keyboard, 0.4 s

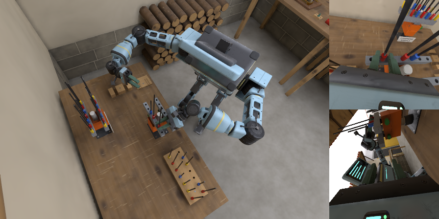R -105 938 670, 82 0 -57, 1 100 0, 44. L 34 900 376, -78 57 -25, -30 0 95, 24. Base. Camera 1876, 6 88 47, 100 -7 0

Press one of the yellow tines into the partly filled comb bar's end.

L> d57 r13 w2 z3
